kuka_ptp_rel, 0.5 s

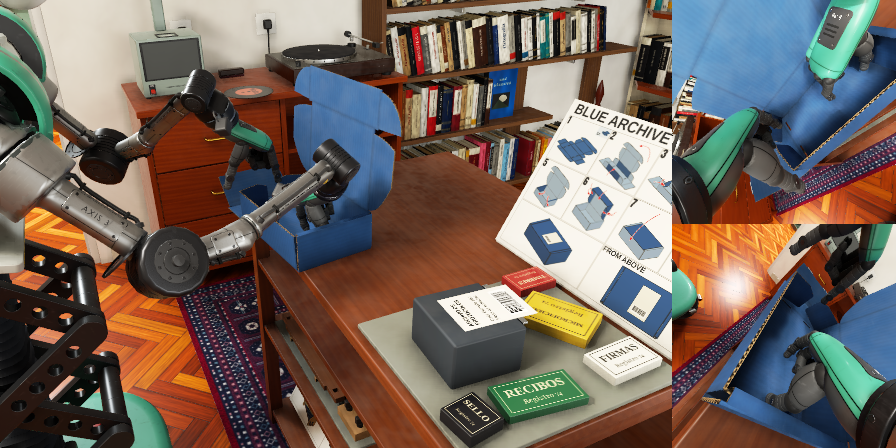R joints 50 18 -28 76 64 -86 -74, 569 -84 747, 14 2 -99, -10 100 0, 44, tips 17 7 124, 15 87 125, 6 43 74, -10 40 66, -22 39 60. L joints 43 14 -41 115 3 -109 37, 494 62 829, -6 17 -98, -100 0 6, 64, tips 14 7 124, 15 -100 125, 6 -43 74, -10 -40 66, -21 -39 60. Torso joints 181. Base. Camera 187 -1024 1298, 37 81 -46, 91 -42 -2

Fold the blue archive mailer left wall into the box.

R: GRIP(28.5)
R: SET_index({index_x 0.0, index_y -1.2, index_z -0.7})
L: PTP_REL {A1 -10.58, A2 7.31, A3 16.60, A4 4.82, A5 10.18, A6 13.23, A7 2.63}
L: GRIP(70.3)
